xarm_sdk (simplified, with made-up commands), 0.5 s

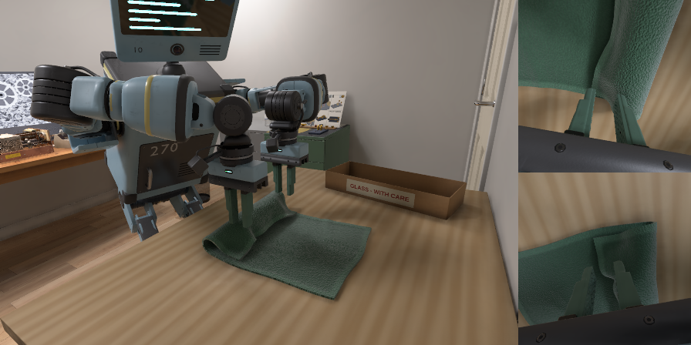R 602 -103 87, 0 0 -100, -96 -27 0, 24. L 539 83 84, 0 0 -100, -96 -26 0, 24. Base. Camera 1052 -412 355, -74 60 -30, 64 77 -4
right.set_servo_cartesian([602.0, -102.9, 87.2, -179.9, 0.2, -74.1])
right.set_gripper_position(186)
left.set_servo_cartesian([538.7, 82.8, 84.2, 179.8, 0.1, -74.8])
left.set_gripper_position(188)
base.move(0.0, 0.0, 0.0)

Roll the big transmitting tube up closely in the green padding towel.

right.set_servo_cartesian([547.6, -149.5, 131.6, -179.9, 0.1, -74.1])
left.set_servo_cartesian([484.4, 53.1, 110.9, 179.8, 0.1, -74.7])
